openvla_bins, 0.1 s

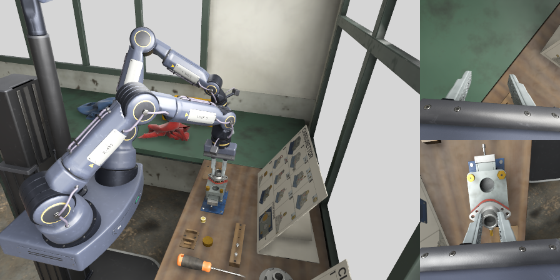R 31 118 1079, -5 86 50, -98 -15 16, 25. L 80 -53 1295, 30 75 59, 37 48 -79, 63. Base. Camera 757, 5 -86 -50

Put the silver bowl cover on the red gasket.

128 129 129 128 128 128 0 128 128 128 128 128 128 145 128 128 128
